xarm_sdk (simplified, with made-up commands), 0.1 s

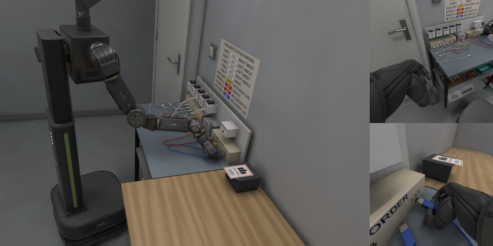R 522 -580 12, 54 -11 -83, -21 -98 0, 5, tips 15 27 91, 15 50 92, 6 38 53, -9 36 47, -18 35 43. L 271 317 181, -14 -51 -85, -96 26 0, 11, tips 14 -23 90, 14 -56 91, 5 -36 62, -9 -34 56, -18 -33 50. Base. Camera -306 -1390 843, 51 70 -49, 83 -54 10
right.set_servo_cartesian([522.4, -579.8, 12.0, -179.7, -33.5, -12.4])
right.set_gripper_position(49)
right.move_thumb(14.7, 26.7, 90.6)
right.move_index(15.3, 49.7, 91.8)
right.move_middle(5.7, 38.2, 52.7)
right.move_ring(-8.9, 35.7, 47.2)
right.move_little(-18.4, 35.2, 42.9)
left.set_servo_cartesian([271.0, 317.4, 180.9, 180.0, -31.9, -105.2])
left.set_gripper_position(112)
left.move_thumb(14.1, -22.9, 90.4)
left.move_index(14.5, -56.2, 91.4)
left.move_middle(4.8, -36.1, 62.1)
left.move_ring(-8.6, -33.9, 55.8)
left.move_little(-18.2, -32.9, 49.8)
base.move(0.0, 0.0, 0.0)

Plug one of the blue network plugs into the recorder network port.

right.set_servo_cartesian([527.3, -581.3, 12.3, -179.4, -32.9, -11.3])
right.set_gripper_position(0)
right.move_thumb(17.6, 49.4, 76.1)
right.move_index(20.1, 28.8, 75.6)
right.move_middle(5.8, 37.4, 53.4)
right.move_ring(-9.1, 35.8, 47.0)
right.move_little(-18.0, 35.2, 42.8)
left.set_servo_cartesian([270.8, 317.3, 181.0, 180.0, -32.0, -105.3])
left.set_gripper_position(110)
left.move_thumb(14.0, -22.9, 90.4)
left.move_index(14.4, -55.9, 91.3)
left.move_middle(5.3, -35.9, 61.7)
left.move_ring(-8.6, -34.0, 55.7)
left.move_little(-17.7, -32.5, 50.1)
base.move(0.0, 0.1, 0.0)
